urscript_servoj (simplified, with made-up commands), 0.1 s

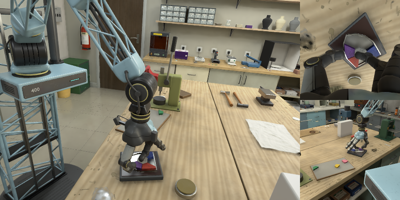R joints 21 43 24 106 -28 37 -68, 704 -28 37, 0 0 -100, 3 100 0, 27, tips 0 -26 158, 30 125 157, 0 24 160, -30 123 159. Torso joints 565. Camera 1003 -482 509, -47 79 -39, 84 53 7
servoj([0.3616, 0.7537, 0.4191, 1.8557, -0.4888, 0.6393, -1.1878])
rq_move(211)
set_thumb([0.000, -0.026, 0.158])
set_index([0.030, 0.125, 0.157])
set_middle([0.000, 0.024, 0.160])
set_ring([-0.030, 0.123, 0.159])
set_torso([0.565])

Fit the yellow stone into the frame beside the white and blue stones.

servoj([0.3625, 0.7495, 0.4216, 1.8556, -0.4866, 0.6435, -1.1889])
rq_move(209)
set_thumb([0.000, -0.027, 0.158])
set_index([0.030, 0.124, 0.157])
set_middle([0.000, 0.025, 0.160])
set_ring([-0.030, 0.125, 0.157])
